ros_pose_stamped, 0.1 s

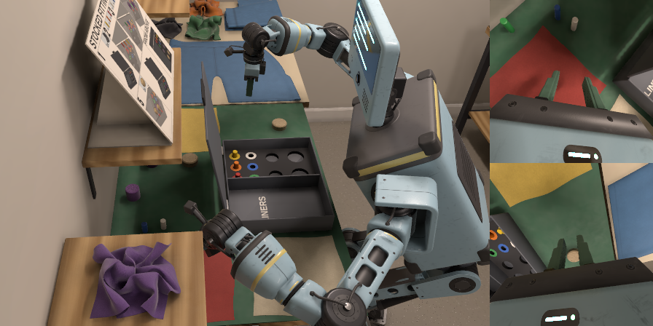R 586 -268 141, 6 1 -100, 20 -98 0, 22. L 570 384 89, 44 -36 -82, -65 -76 -1, 45. Base. Camera 284 1167 1126, 15 -73 -67, -97 -24 3
right_pose: {position: {x: 0.5861, y: -0.2676, z: 0.1411}, orientation: {x: -0.995, y: -0.099, z: -0.029, w: 0.003}}
right_gripper: {position: 0.0218}
left_pose: {position: {x: 0.5702, y: 0.3844, z: 0.0890}, orientation: {x: 0.894, y: -0.333, z: 0.285, w: 0.098}}
left_gripper: {position: 0.0449}
base: {forward: 0.0000, left: 0.0000, turn_left: 0.000}

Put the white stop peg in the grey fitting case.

right_pose: {position: {x: 0.5862, y: -0.2676, z: 0.1412}, orientation: {x: -0.995, y: -0.099, z: -0.029, w: 0.003}}
left_pose: {position: {x: 0.5830, y: 0.3749, z: 0.0866}, orientation: {x: 0.897, y: -0.332, z: 0.277, w: 0.094}}
left_gripper: {position: 0.0399}
base: {forward: 0.0000, left: -0.0001, turn_left: 0.000}
